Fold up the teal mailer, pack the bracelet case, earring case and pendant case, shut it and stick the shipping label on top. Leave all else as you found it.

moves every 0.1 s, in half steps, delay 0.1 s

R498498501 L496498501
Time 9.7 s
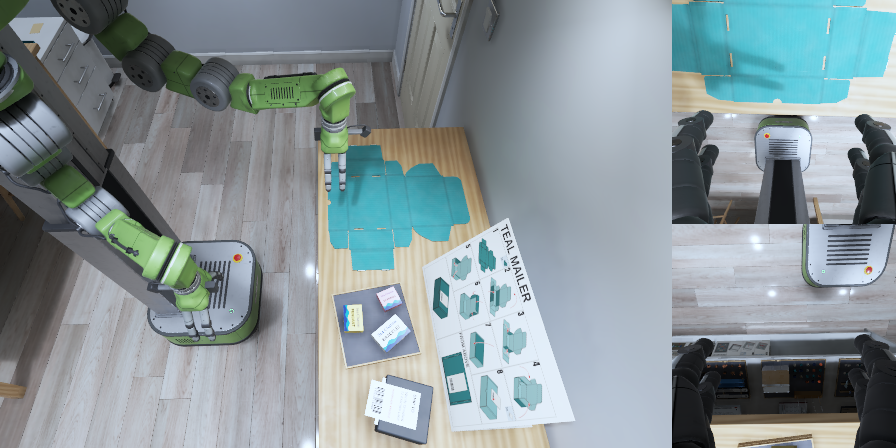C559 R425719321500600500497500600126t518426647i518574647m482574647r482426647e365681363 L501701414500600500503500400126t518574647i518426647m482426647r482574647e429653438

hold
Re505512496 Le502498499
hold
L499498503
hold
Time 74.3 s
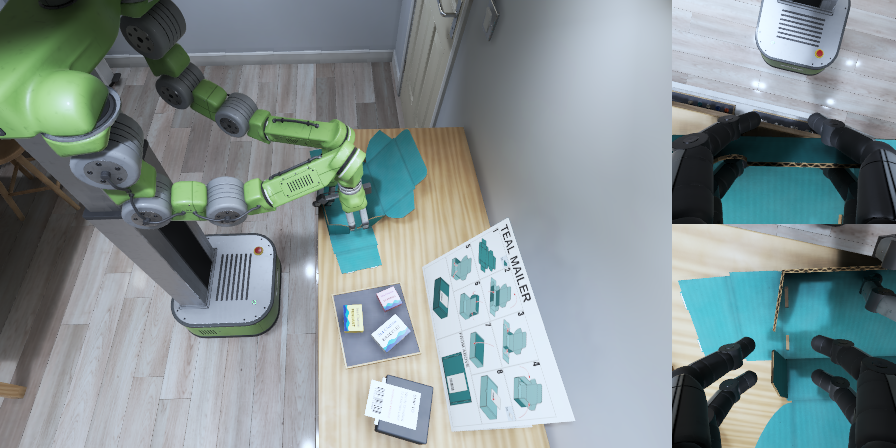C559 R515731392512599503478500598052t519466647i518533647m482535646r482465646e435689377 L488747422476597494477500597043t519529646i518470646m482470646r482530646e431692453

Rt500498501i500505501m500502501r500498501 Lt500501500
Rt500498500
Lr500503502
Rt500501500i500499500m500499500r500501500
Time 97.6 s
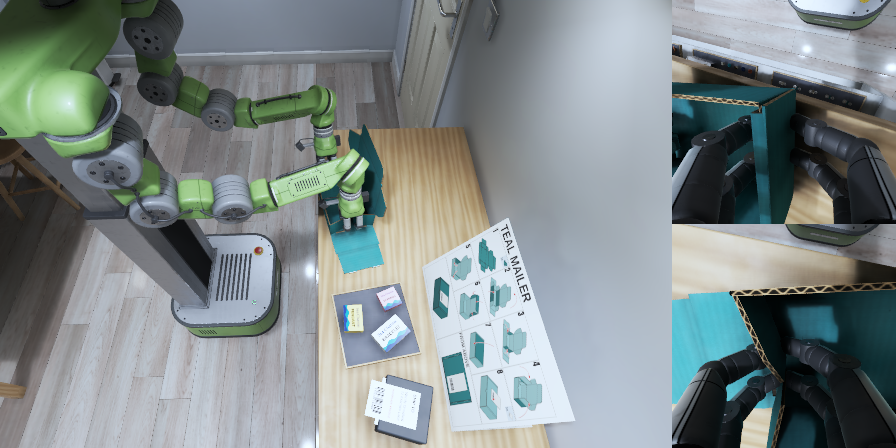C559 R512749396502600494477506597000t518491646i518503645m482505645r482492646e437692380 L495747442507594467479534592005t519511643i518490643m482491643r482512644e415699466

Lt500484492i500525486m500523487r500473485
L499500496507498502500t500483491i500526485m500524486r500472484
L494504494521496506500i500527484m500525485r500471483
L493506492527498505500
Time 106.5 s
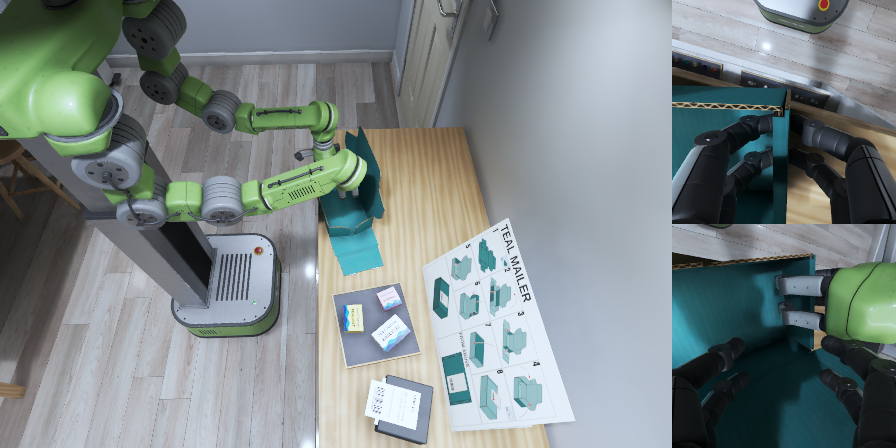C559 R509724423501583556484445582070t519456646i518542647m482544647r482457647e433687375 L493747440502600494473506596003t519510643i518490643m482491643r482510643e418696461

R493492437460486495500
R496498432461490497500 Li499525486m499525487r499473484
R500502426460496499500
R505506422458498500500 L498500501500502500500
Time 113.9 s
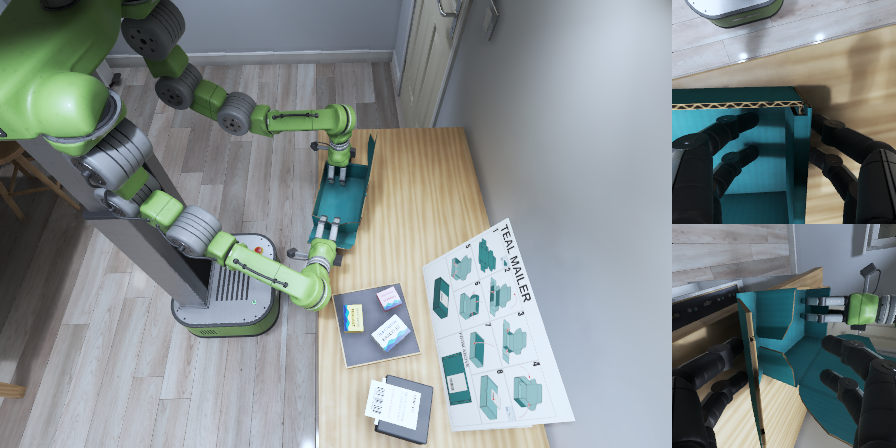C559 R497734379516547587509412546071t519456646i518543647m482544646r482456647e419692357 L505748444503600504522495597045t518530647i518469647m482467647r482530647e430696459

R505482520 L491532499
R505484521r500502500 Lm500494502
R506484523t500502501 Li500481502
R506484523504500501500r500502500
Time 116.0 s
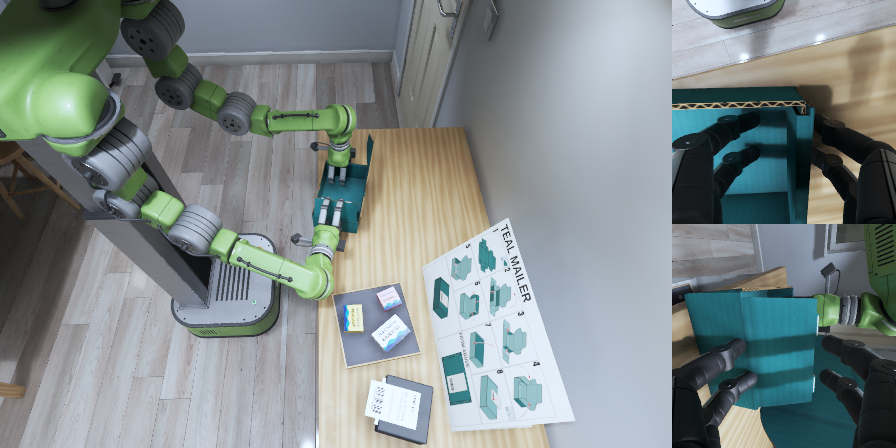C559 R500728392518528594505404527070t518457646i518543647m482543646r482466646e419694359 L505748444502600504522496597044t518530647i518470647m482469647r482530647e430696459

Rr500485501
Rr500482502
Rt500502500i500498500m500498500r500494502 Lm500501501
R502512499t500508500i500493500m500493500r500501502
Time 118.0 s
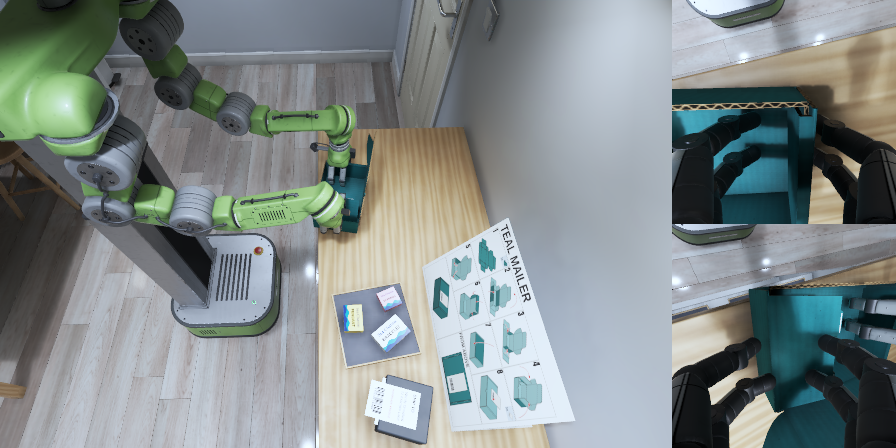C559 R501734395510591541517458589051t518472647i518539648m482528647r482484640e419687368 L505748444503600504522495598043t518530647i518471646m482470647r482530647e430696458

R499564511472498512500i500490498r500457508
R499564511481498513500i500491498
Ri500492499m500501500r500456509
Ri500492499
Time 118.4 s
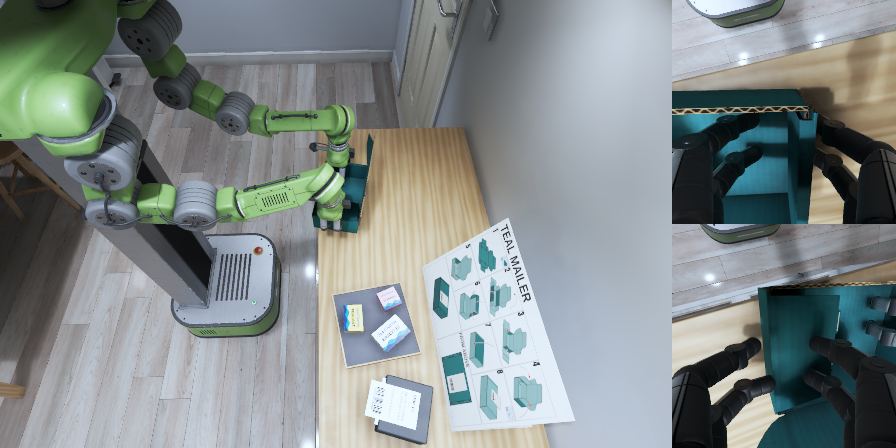C559 R501735395509596525517473595043t518472647i518531646m482527647r482484638e421686371 L505748444503600505521495598045t518530647i518469646m482471647r482530647e430696458

hold
Rr500456510
hold
hold
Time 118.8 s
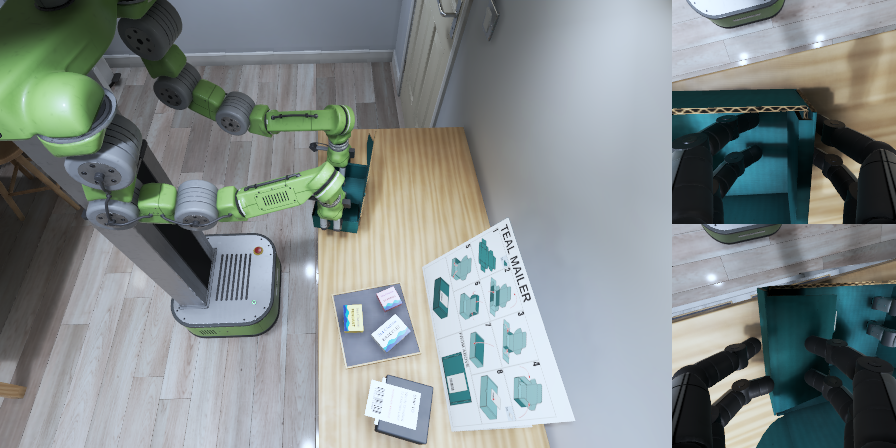C559 R501735396509596525518474595040t518472647i518527646m482528647r482482636e421686372 L505748444502600504521495598045t518530647i518469646m482471647r482530647e431696458

R498540501505498509500r500457511 Lm500501500
R499512496510498509500 Li500481503m500500499
R498498494511498509500r500458510 Li500482503m500500499
R497500492i500500501 Lm500501500
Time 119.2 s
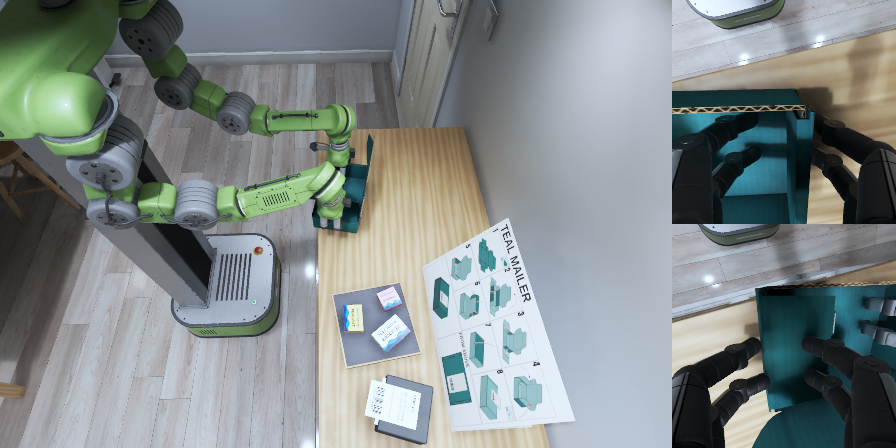C559 R501734396509596527517472594037t518472647i518524646m482528647r482478641e421685371 L505748444502600504522495598046t518530647i518468646m482470647r482530647e430696458

R499508496506500506500t501503500i500502501r500472503 Li500484503
R502508499505500502500t501503499i500496499m500492498r500517498 Lm500500501
Rt501511497i500483494m500479494r500544493 Li500485503m500499501
Rt500520493i500470487m500467487r500557485
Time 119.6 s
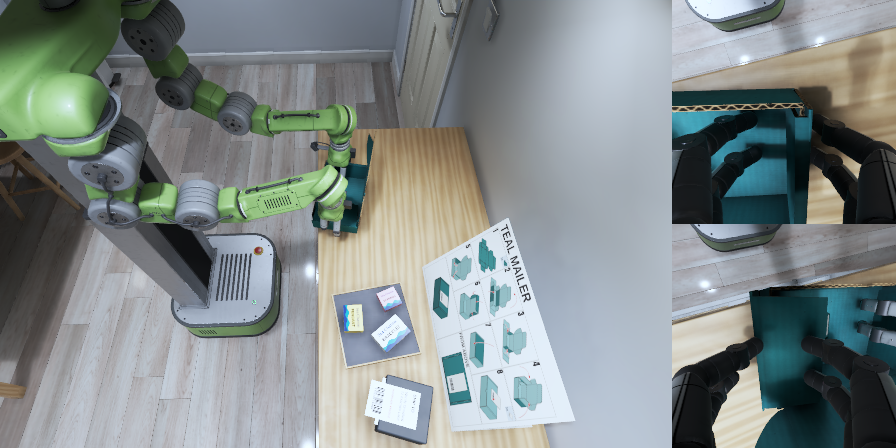C559 R501732395506595530517469594032t518475645i518523646m482525646r482453648e421684371 L505748444501600504522496597047t518530647i518467646m482471646r482530647e430696459

R501506502t500522492i500471486m500469486r500546483 Li500486504
Rt500509497i500488496m500490496r500520494 L494530500
Rt500482506i500527510m500525509r500480508 Li500487504
Rt500482506 Lm500498501
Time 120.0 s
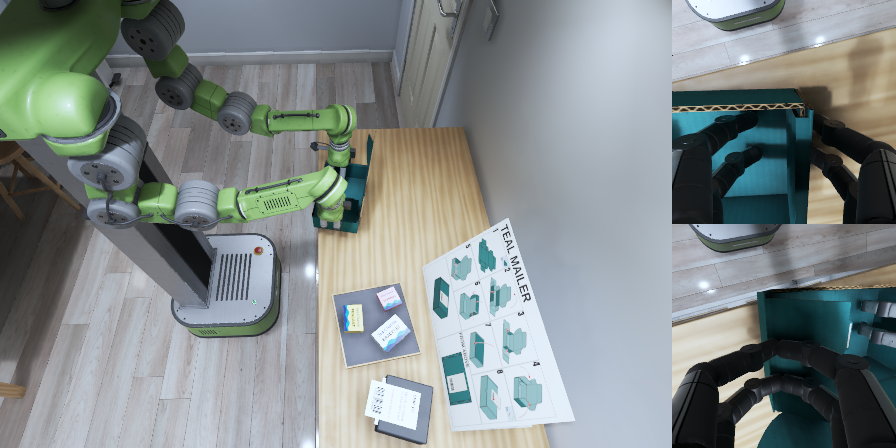C559 R500733395506595531518469593000t518489641i518501638m482504639r482492640e421684370 L505748444501600504522496597046t518530647i518468646m482471646r482530647e430695458

Rm500523507 Lm500497501
Ri500516503m500516503 Li500487504
R503502501t500498500i500512501m500511501r500496500 Lm500496501
R502498499t500498500i500511501m500510501r500497500
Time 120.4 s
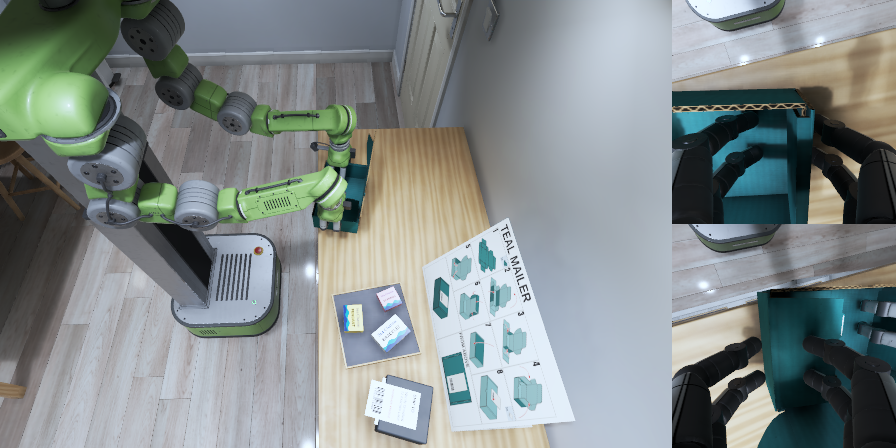C559 R500733395506595531518469593039t518472647i518527646m482529647r482473647e421684370 L505748444501600504522496597046t518530647i518468647m482472646r482530647e430695458

hold
R502500499i500505500m500504500 Li500488504m500495501
Ri500502500m500501500
Ri500498500m500499500
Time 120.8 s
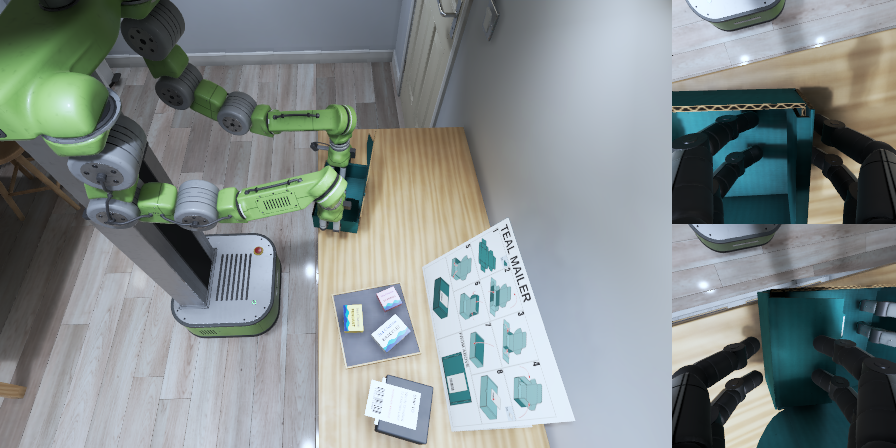C559 R500732394506595531518468593049t518470647i518536647m482536647r482470647e421684370 L505748444501600504522496597046t518530647i518469647m482471647r482530647e430695458

Ri500496500m500498500 Li500489503
Ri500494500m500497500
Rm500496500 Lm500495500
Ri500495499m500496499
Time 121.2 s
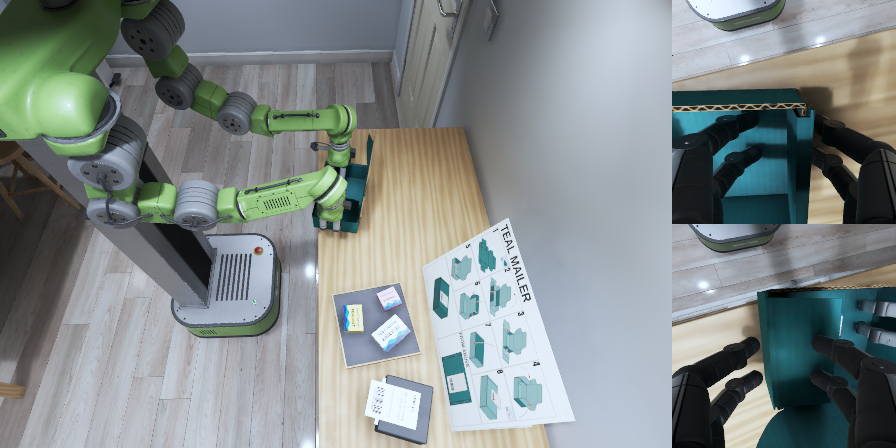C559 R500732394506595531518468593047t518470647i518533647m482534647r482470647e421684370 L505748444501600504522496597046t518530647i518469647m482471647r482530647e430695458

Ri500496499 Li500490503
Ri500496499 Lm500496501
Rm500499500
R504506501i500498500
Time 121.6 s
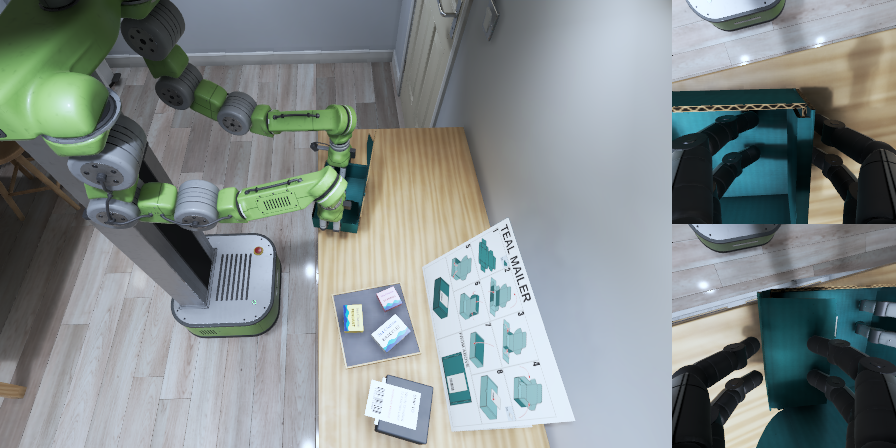C559 R500732394506595531518468593043t518470647i518529646m482530646r482470647e421684370 L505748444501600504522496597045t518530647i518469646m482469646r482530647e430695458

R506506500 Li500491504m500497501
hold
Ri500500501
Ri500501501 Lm500497501
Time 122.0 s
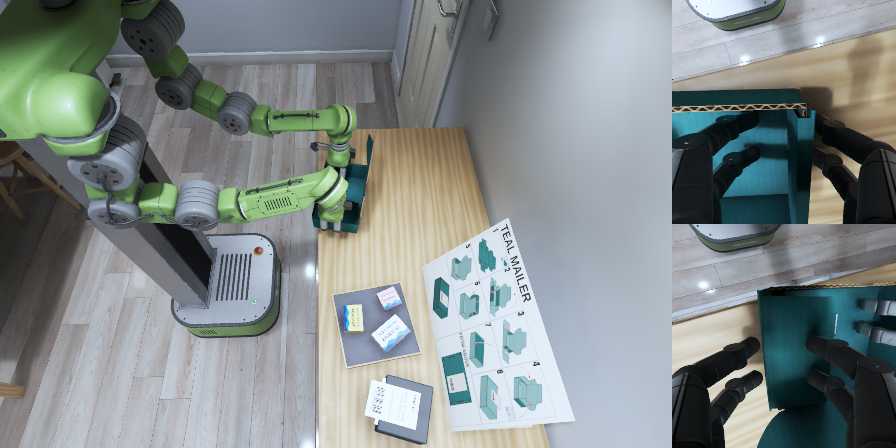C559 R501732394506595531518469593042t518470647i518528646m482530646r482470647e422684370 L505748444501600504522496597045t518530647i518469646m482469646r482530647e430695458

hold
R499512503i500501500 Li500491504m500497502
R492528503496500501500i500501500
R487538506494500502500i500501500 Lm500498502
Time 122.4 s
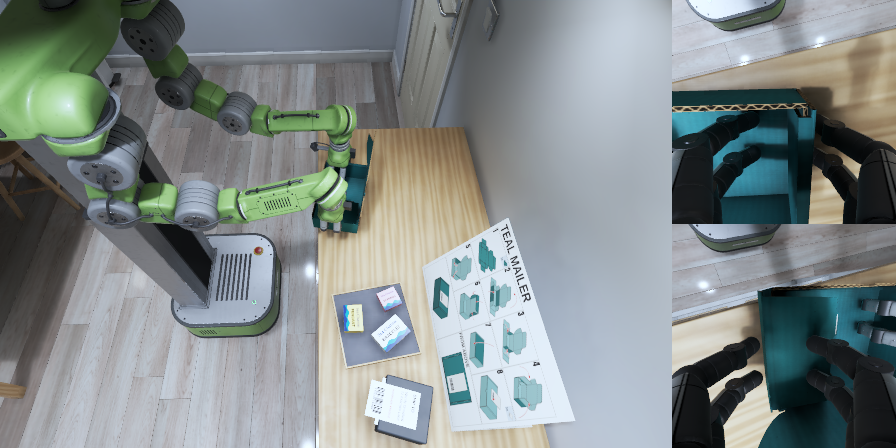C559 R500734394506595531518469593043t518470647i518529647m482530646r482470647e421685370 L505748444501600504522496597045t518530647i518469647m482470647r482530647e430695458

R485538511494500502500i500501500 Li500491503
R484534514496500501500
R480534515494500502500 Li500491503m500497501
R485526511i500499500
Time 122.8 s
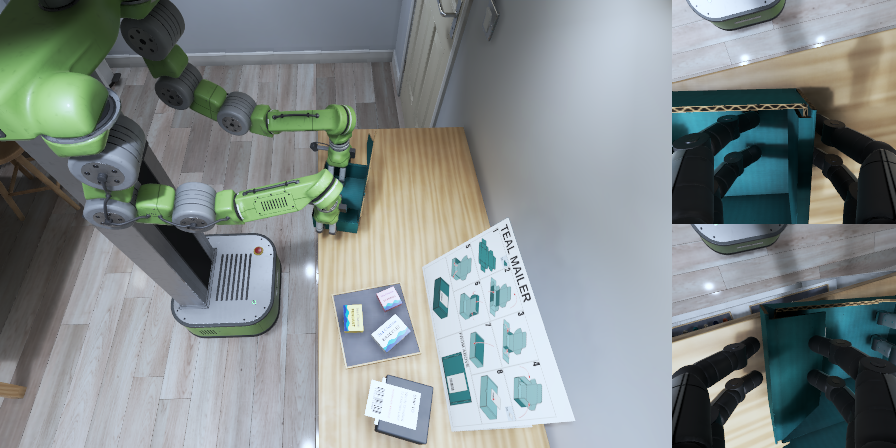C559 R497740396505596528518472594045t518470647i518531647m482531646r482470647e418687371 L505748444501600504522496597045t518530647i518469647m482470647r482530647e430695458

R493516504
Rm500498500
Ri500498500
Rt500501500i500499500m500499500r500501500 Lm500498500
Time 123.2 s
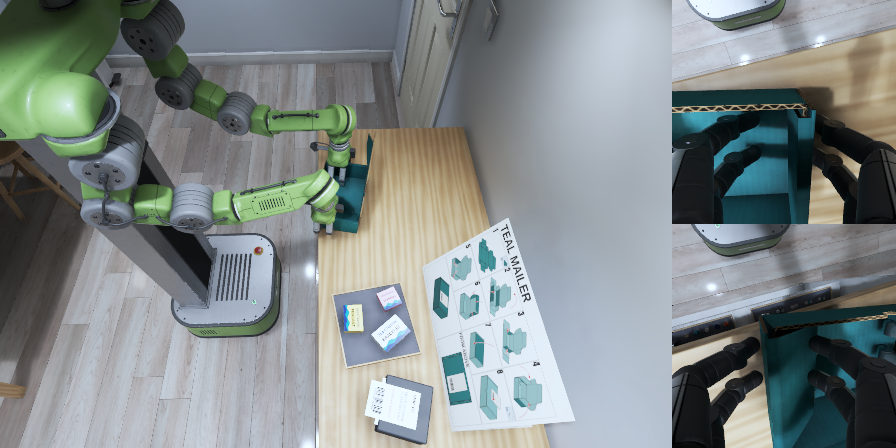C559 R495743397505596526518473595045t518470647i518531647m482531646r482470647e416689371 L505748444501600504522496597045t518530647i518469647m482470647r482530647e430696458

R502506499498500501500t500505500m500500501r500505500 Li500492502
R502510499496500501500i500499500m500501500
R502512499494500500500t500505500i500500499r500505500
R502512499492500501500t500505500i500500499r500505500
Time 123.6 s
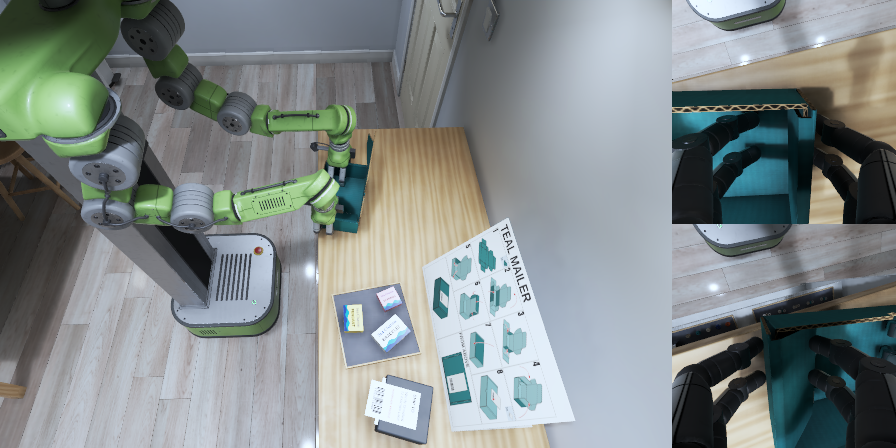C559 R495744397504597525518475595041t518475647i518531647m482532647r482474647e416689371 L505748444501600504522496597045t518530647i518469646m482470646r482530647e430696458

R501514497490500501500t500500499i500500501r500505500
R501516496489500504500t500499500i500501501r500505500
R501516496489500504500r500505500
R502514495490500501500r500505500 Li500493504
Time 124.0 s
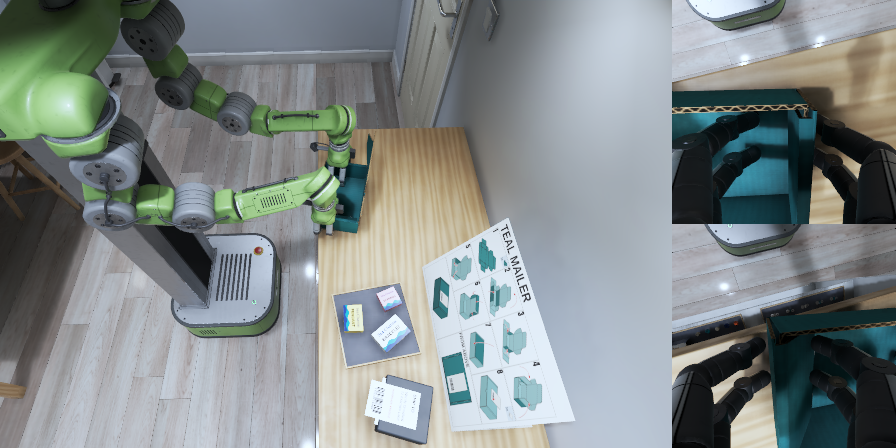C559 R495746396504598519518480596041t518476646i518533647m482533646r482479647e417689372 L505748444501600504522496597045t518530647i518469646m482470646r482530647e430696458

R502512495492500501500m500500501r500505500 Lm500498502
R501508496m500500501r500505500
R501504496m500499500r500505500
R501504496m500499500r500505500
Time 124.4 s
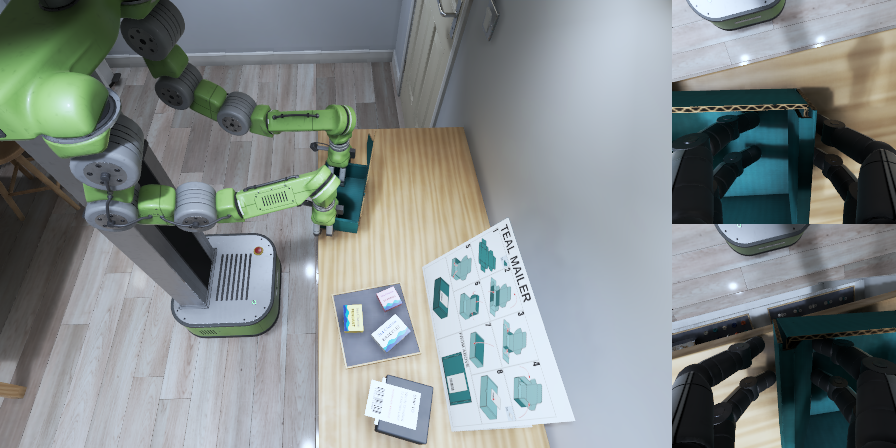C559 R494748395503599514519486597043t518475647i518534647m482534647r482485647e418689373 L505748443501600504522496597044t518530647i518470647m482470647r482530647e430696458

R503502497r500505500
R503502497r500502500
R501502497508500499500t500511496i500483496m500483496r500514493 Lm500498501
R501502496522500497500t500521492i500468490m500468490r500527485
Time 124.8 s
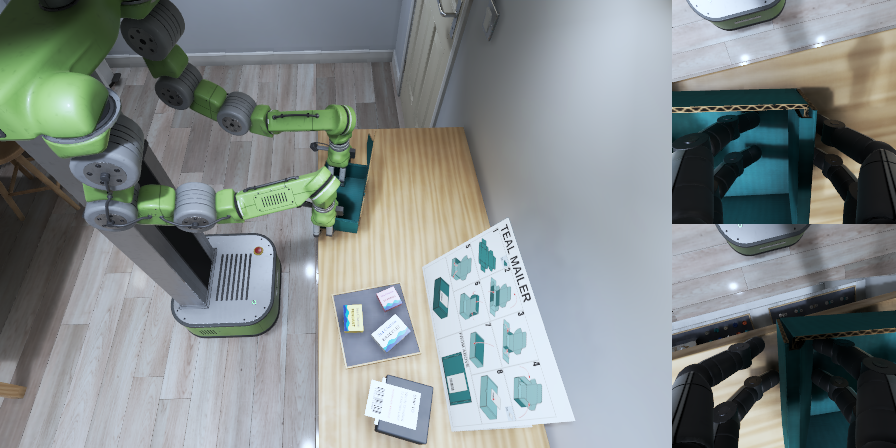C559 R494748394503599514519486597043t518475647i518534647m482535647r482488647e417689373 L505748443501600504522496597044t518530647i518470647m482470647r482530647e430696458

R502502495532500493500t500527488i500459483m500459483r500535477 Li500493503
R502500493533500493500t500518491i500466485m500466485
R502498495533500493500t500511495i500473488m500473488
R501496497532498493500t500507497i500484493m500483493 Lm500497501
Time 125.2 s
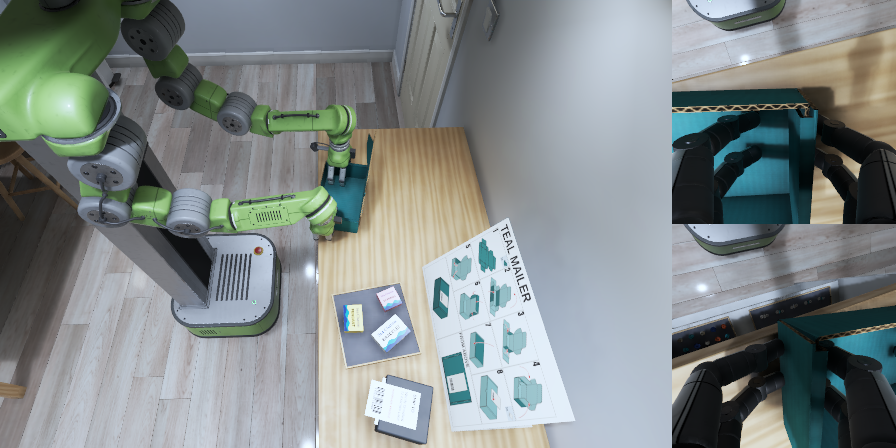C559 R494749393506595532519468593004t518494640i518514642m482514642r482494644e414691370 L505748443501600504522496597044t518530647i518470647m482471647r482530647e430696458

R502494499523498494500i500483492m500482492r500530481
Rt500506497i500481490m500480490r500530480
Rt500505497i500479489m500478489 Li500492503
Rr500529481 Lm500496501
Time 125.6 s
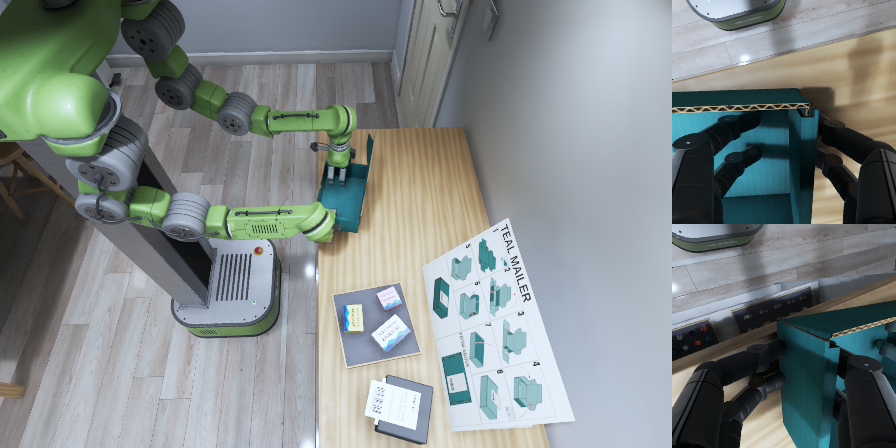C559 R494748393509589546517454587005t518496640i518516644m482517644r482494644e412693368 L505748443501600504522496597044t518530647i518470646m482471646r482530647e430696458

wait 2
R502498506491498503500 L493526504506496500500t500497500i500500502m500502501r500496500
R503498508477498506500 L493516504504492501500t500495500i500504501m500504501r500495500
R503496508468498507500r500531479 L494490506502494499500i500505500m500505500r500495500
R500498506470498506500i500481490m500480489 L496458512498496501500t500495500i500505500m500505500r500495500
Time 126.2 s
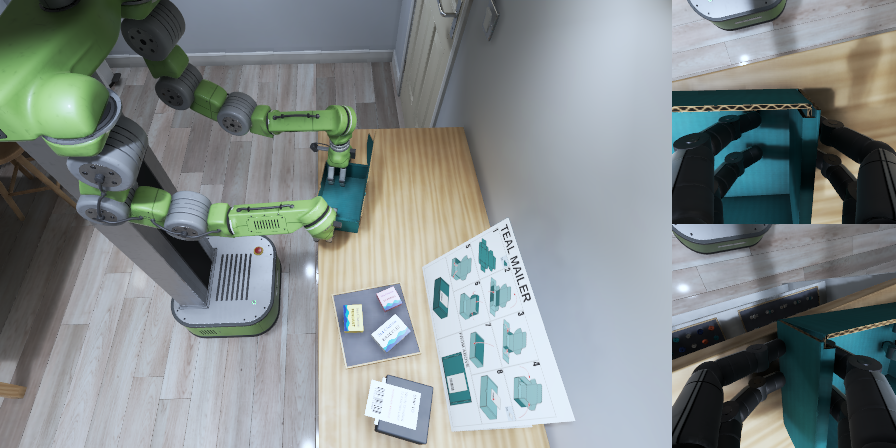C559 R494749393507592538518461590004t518495640i518515643m482516644r482494644e413692369 L505748443501600504520496598040t518528647i518472647m482472646r482527647e430695458

R498498505480500503500i500482491m500480490r500529480 L499418511494498500500t500495500i500506500m500506500r500495500
R494498502492500501500i500483492r500528481 L498400505491500499500t500495500i500505500m500505500r500495500
L499418484482498496500t500495500i500505500m500505500r500495500
L503448465473492495500t500495500i500506500m500505500r500499500
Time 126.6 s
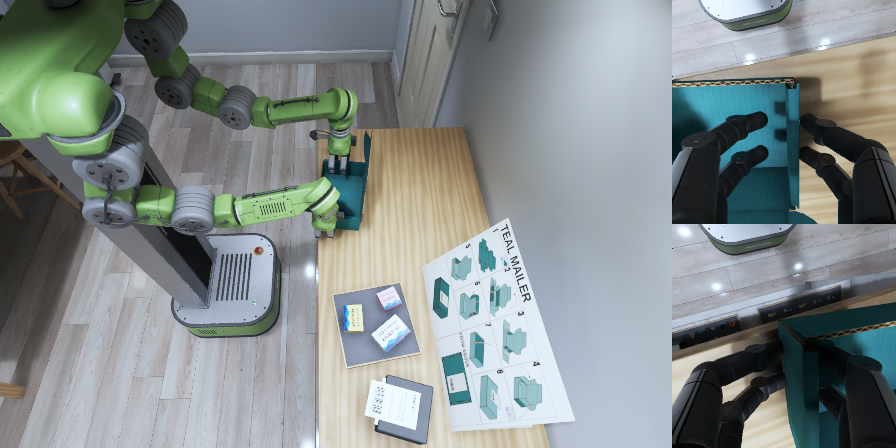C559 R495748394504597524519476595004t518494640i518514642m482516643r482496643e415690371 L505735445501600500518500598028t518521647i518478647m482478647r482522647e430690460

L509472457468490494500t500495500i500506500m500505500r500501500
Ri500484493 L514484455466492493500t500495500i500506500m500505500
R500500500 L515490457465494495500t500495500i500506500m500505500
L515492459463494496500t500495500i500506500m500505500
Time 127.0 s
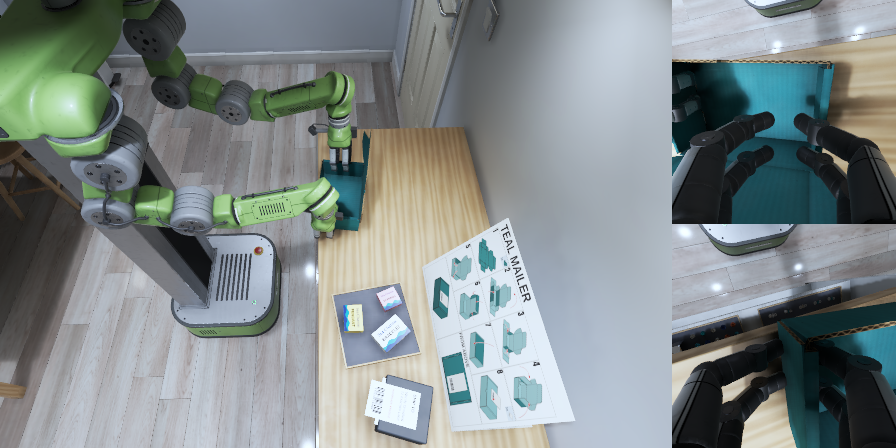C559 R495748394504597524518476595004t518494640i518514642m482516643r482496643e415690371 L507727436506598480514519597016t518516647i518484647m482483647r482521647e430688461

L515490459463492496500t500495500i500506500m500505500
L515494457463492496500t500495500i500506500m500505500
L514496453463492498500t500495500i500506500m500505500
L510500450464494500500t500495500i500505500m500505500
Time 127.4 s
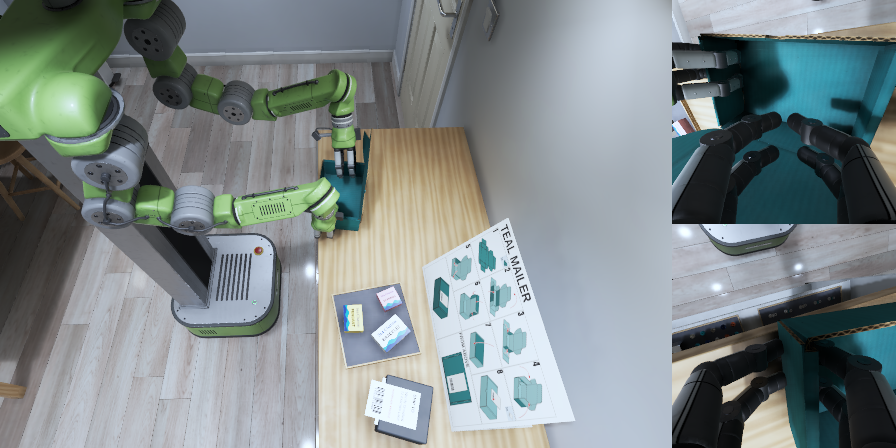C559 R495748394504597524518476595004t518494640i518514642m482516643r482496643e415690371 L510725427510589456509543590003t518509647i518491647m482489647r482522647e430690463

Rt500507496 L505502446465492503500m500506500
L501508441464492506500t501496498i500507497m500505498r500493498
L500510437465492508500t501494497i500510495m500507496r500490497
L498512431465494508500t500496498i500508497m500504498r500493499
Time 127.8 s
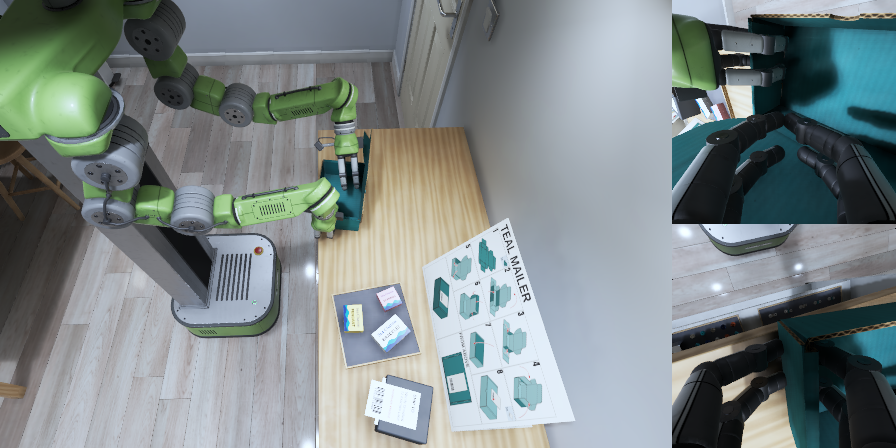C559 R495748394504597524518476595004t518494640i518514642m482516643r482496643e415690371 L512726415511576436504564577000t518506647i518493648m482495647r482521647e430692463

L494516420472496505500
L490522415482496504500i500507497
L491516442
hold
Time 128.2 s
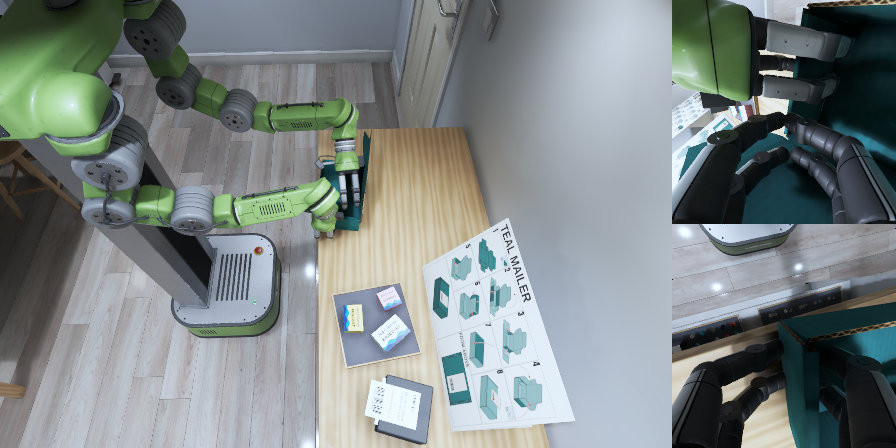C559 R495749394504597524518476595004t518494640i518514642m482516643r482496643e415690371 L512729399510563423498578563000t518506647i518494647m482498645r482514646e430695461

Rr500528480 Li500506497r500499499
hold
Lt500497498
hold
